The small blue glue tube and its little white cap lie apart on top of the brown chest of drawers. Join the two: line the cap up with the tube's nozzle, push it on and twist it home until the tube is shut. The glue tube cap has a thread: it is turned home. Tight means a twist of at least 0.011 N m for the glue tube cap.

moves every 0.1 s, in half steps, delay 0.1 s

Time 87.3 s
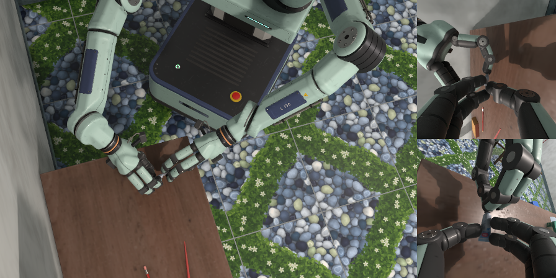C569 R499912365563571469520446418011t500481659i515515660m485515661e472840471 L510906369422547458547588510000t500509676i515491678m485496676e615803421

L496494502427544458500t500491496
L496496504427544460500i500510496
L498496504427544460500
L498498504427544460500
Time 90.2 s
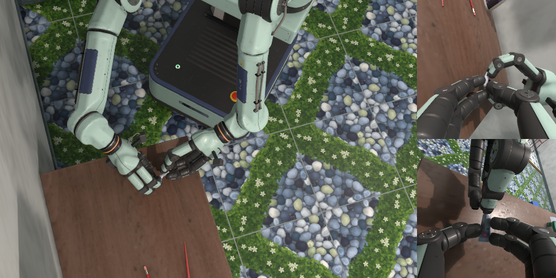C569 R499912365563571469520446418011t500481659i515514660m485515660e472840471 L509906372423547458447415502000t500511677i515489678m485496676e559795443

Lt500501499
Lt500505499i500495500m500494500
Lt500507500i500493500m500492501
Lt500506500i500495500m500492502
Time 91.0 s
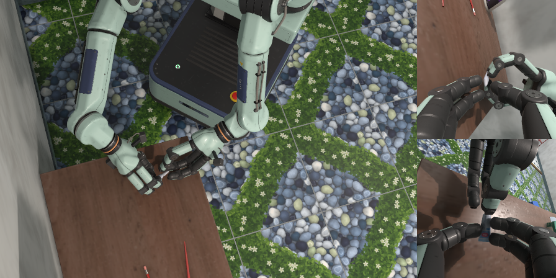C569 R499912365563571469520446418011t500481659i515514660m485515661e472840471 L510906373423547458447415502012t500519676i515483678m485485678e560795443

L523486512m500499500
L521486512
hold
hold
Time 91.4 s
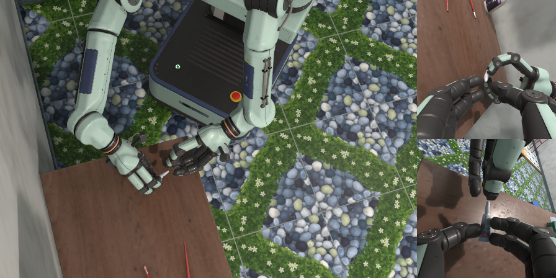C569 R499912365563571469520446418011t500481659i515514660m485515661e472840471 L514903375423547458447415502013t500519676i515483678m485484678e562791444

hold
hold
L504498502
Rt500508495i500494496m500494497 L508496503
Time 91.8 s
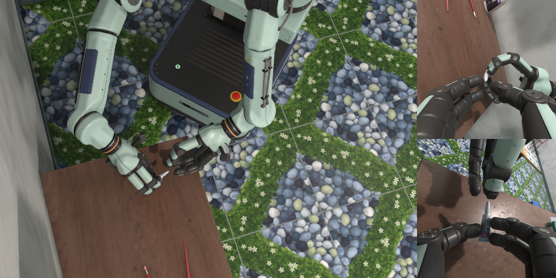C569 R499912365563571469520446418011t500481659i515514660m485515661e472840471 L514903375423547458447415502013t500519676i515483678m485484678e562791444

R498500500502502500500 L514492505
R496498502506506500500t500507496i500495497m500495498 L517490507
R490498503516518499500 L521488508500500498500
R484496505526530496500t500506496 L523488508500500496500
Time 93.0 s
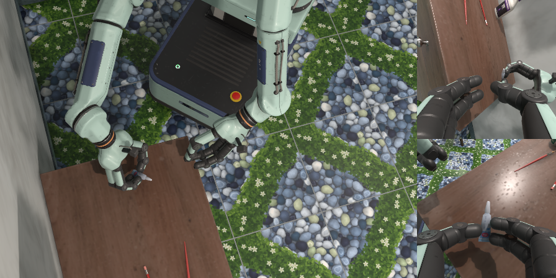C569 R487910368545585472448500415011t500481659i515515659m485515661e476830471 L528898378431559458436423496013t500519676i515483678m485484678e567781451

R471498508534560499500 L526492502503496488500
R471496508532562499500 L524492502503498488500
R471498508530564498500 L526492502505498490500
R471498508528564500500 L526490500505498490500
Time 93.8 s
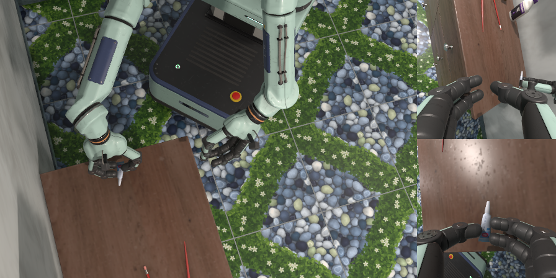C569 R474909371524595479403524496011t500481659i515515659m485515661e483826469 L539895379443572460425434488013t500519676i515483678m485484678e568774459

R469504508518568503500 L524492500503498488500
R471504508516568503500 L526492500505498488500
R471504508514568503500 L526494498505496490500
R471506508514568505500 L526494500505496490500
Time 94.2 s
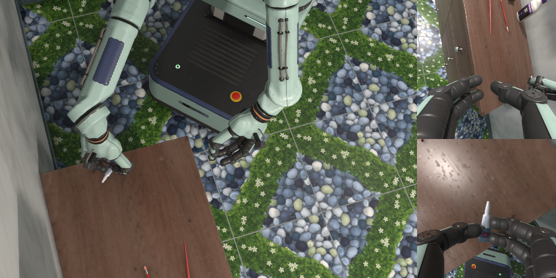C569 R466910373512598482416519551011t500481659i515515659m485515661e487826468 L545893379450578461420441485013t500519676i515483678m485484678e569771462

R471508508512568505500 L520494502505498488500
R473510508509568507500 L516494499505498488500
R473514506506568506500 L510498499505496488500
R475516506504566506500 L502498498503496488500
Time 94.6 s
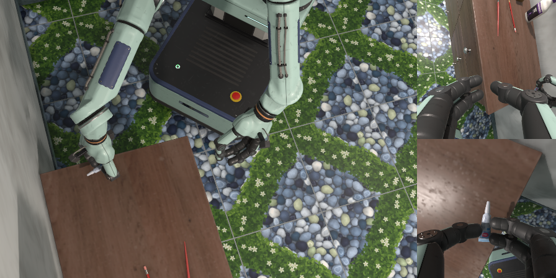C569 R460912375500599486450512586011t500481659i515515659m485515661e491828467 L549892379457582463416448481013t500519676i515483678m485484678e568770465

R477520506504554506500 L500498500503498488500
R480524504502538506500 L498500500505498488500
R486528503502520504500 L498500500505498490500
R490526503 L498500500503498490500
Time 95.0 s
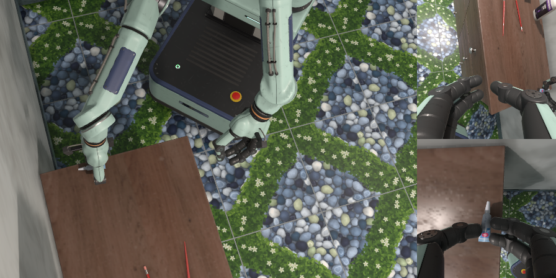C569 R456918376493599489477509597011t500481659i515515659m485515661e492833466 L549892378465587464413456479013t500519676i515483678m485484678e564771467

R494520502 L500500500503498492500
R498514502 L498498500502498494500
R500512500498500500500
R502510500
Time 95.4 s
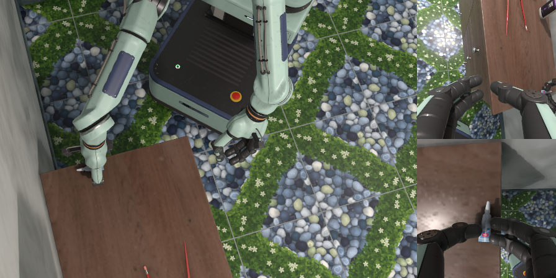C569 R455921376493599489477509597011t500481659i515515659m485515661e491835465 L549892378469588465411460477013t500519676i515483678m485484678e561772469

R502506500
hold
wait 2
R500502500t500503499i500498499m500497499
R500504500t500499500i500499500m500499500
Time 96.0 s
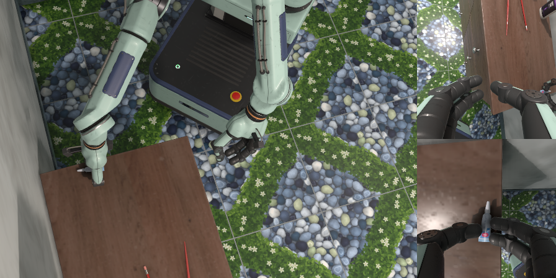C569 R455922376493599488477510597011t500481659i515515659m485515661e492834465 L549892378469588465411460477013t500519676i515483678m485484678e561772469

Ri500501500m500501500
hold
R500500500t500499500i500502500m500502500
Rt500497500i500504500m500504500
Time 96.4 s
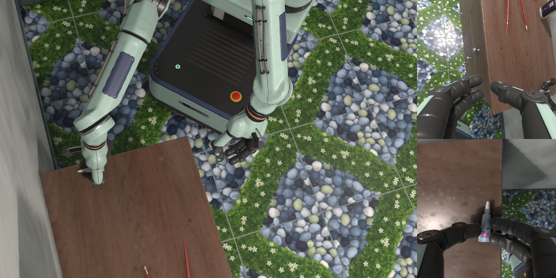C569 R455923376493599488477510597013t500480659i515515660m485516661e492835465 L549892378469588465411460477013t500519676i515483678m485484678e561772469

Rt500494500i500507501m500507500
R500498500t500496500
R500490500i500504500
R500478502i500502500
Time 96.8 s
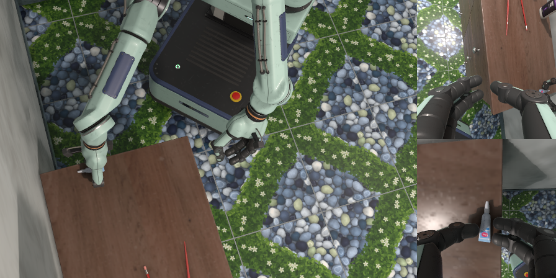C569 R455923376493599488477510597023t500476659i515521660m485522661e492835465 L549892378469588465411460477013t500519676i515483678m485484678e561772469

R501458508e514466501
R503442512m500500499
R505438516496500502500
R506444523492500501500
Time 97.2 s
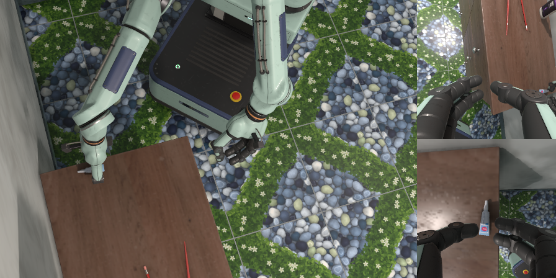C569 R456913378493599488477510597025t500475659i515523660m485523660e496823467 L549892378469588465411460477013t500519676i515483678m485484678e561772469

R510450527490500501500
R510454529486500503500
R510460531484500503500
R511462535482500503500
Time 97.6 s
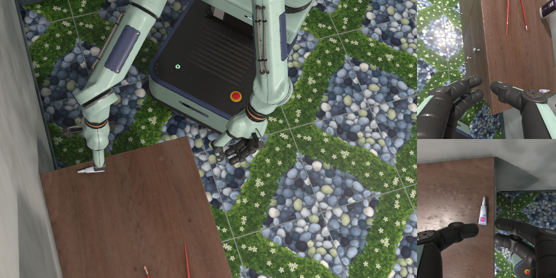C569 R457903383491597478477519595025t500475659i515523660m485523660e502803474 L549892378469589465411460477013t500519676i515483678m485484678e561772469

R511464539482500503500
R513466541480500504500
R511472535484500505500
R508482527488500503500
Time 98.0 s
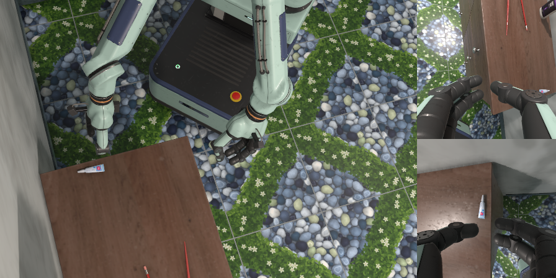C569 R460896391489593464476532592025t500475659i515523660m485523660e505786484 L549892378469589465411460477013t500519676i515483678m485484678e561772469

R505492514
hold
hold
hold
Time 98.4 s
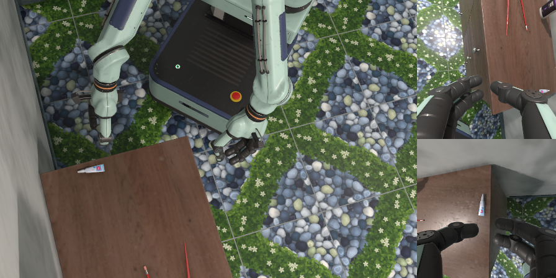C569 R460894393488591461476536590025t500475659i515523660m485523660e505783487 L549892378469588465411460477013t500519676i515483678m485484678e561772469

hold
hold
hold
hold
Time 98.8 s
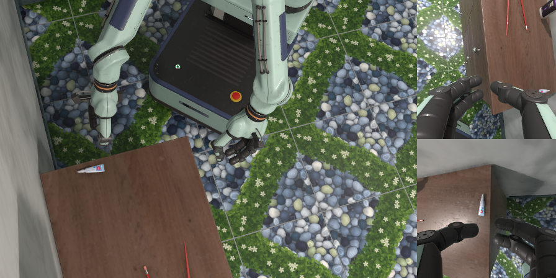C569 R460894393488591461476535590025t500475659i515523660m485523660e505783487 L549892378469588465411460477013t500519676i515483678m485484678e561772469

hold
hold
hold
hold
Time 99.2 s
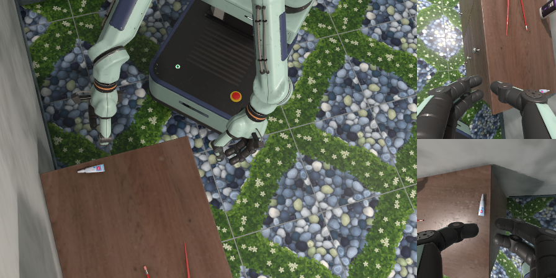C569 R460894393488591461476535590025t500475659i515523660m485523660e505783487 L549892378469588465411460477013t500519676i515483678m485484678e561772469

done
